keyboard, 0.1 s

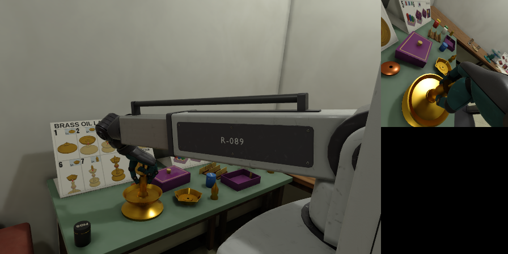R -145 377 764, -2 100 2, 91 1 42, 24, tips 16 27 122, 24 66 123, 6 66 123, -8 29 64, -17 31 56. Base. Camera 493, 1 22 97, 100 -6 0

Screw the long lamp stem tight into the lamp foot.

> s1 e11 j1 x15 thumb -1 -2 1 middle 0 1 0
